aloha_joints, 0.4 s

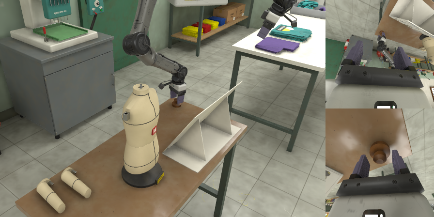R joints 39 28 -125 100 21 -59 5, 160 -136 46, 0 0 -100, -96 -26 0, 58. L joints 95 59 -108 129 101 -68 -66, 358 204 468, -21 -27 -94, 76 -65 2, 78. Torso joints 556. Base. Camera 1520 -664 877, -81 26 -53, 29 96 3
[1.652, 1.029, -1.877, 2.254, 1.766, -1.184, -1.150, 0.83, 0.674, 0.483, -2.173, 1.745, 0.369, -1.021, 0.090, 0.62, 0.556, 0.000, 0.000, 0.000]

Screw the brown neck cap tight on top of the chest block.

[1.652, 1.030, -1.877, 2.254, 1.766, -1.184, -1.151, 0.83, 0.651, 0.465, -2.169, 1.681, 0.365, -0.985, 0.081, 0.62, 0.556, 0.000, 0.000, 0.000]
